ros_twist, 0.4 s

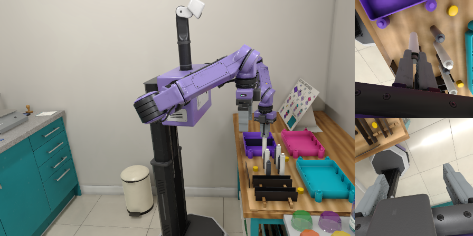R 400 -401 1216, 0 1 -100, 0 -100 -1, 94. L 433 19 990, 0 0 -100, 96 -28 0, 11. Base. Camera 521 -1258 1550, -37 87 -33, 93 37 -9

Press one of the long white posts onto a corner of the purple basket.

right_twist: {linear: {x: 0.000, y: 0.000, z: 0.000}, angular: {x: 0.00, y: 0.00, z: 0.00}}
right_gripper: {position: 0.094}
left_twist: {linear: {x: -0.007, y: 0.209, z: 0.038}, angular: {x: 0.00, y: 0.00, z: 0.00}}
left_gripper: {position: 0.000}
cmd_vel: {linear: {x: 0.000, y: 0.000}, angular: {z: 0.000}}
